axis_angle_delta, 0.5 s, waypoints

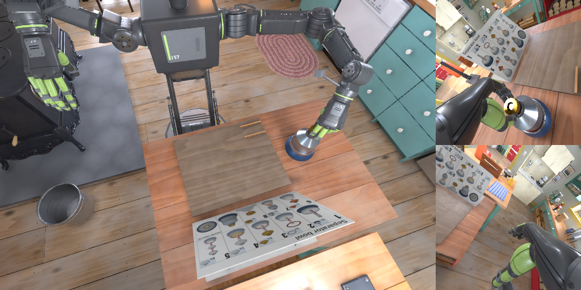R 368 -324 383, 0 0 -100, 100 0 0, 96, tips 15 -12 123, 21 106 124, 4 106 125, -13 107 122, -28 104 102. L 511 427 164, -1 -2 -100, -81 58 -1, 30, tips 17 -22 124, 24 -68 126, 6 -66 125, -10 -43 56, -22 -42 51. Base. Camera 825 -18 827, -43 10 -90, 19 98 1

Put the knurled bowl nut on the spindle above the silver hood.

right position: 0.1 -0.1 -0.1; rotation: 0.52 0.86 0.03 0.1
left position: 0.1 -0.1 -0.2; rotation: 0.00 -0.02 -1.00 33.6; gripper: 1.5; thumb: 0.0 -1.7 -0.4; index: -0.2 0.9 -0.3; middle: 0.0 0.8 -0.3; ring: 0.0 0.1 0.0; little: 0.0 0.0 0.0
base: 0.0 0.0 0.0
